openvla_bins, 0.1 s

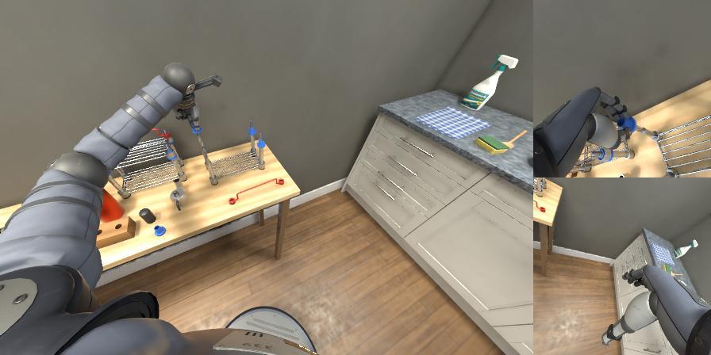R 503 109 246, 0 67 74, 10 -74 67, 96, tips 15 -12 123, 21 106 124, 4 106 125, -13 107 122, -28 104 102. L -263 -192 660, 0 66 75, 53 64 -56, 13, tips 15 -33 124, 24 -60 125, 7 -61 125, -10 -43 56, -22 -42 51. Camera 576, 0 -68 -74

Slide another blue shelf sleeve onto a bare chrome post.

128 128 128 128 128 128 255 128 128 128 128 128 128 128 128 128 128 128 128 128 128 128 128 131 131 128 128 128 1 128 128 128 128 128 128 128 128 128 128 128 128 128 128 128
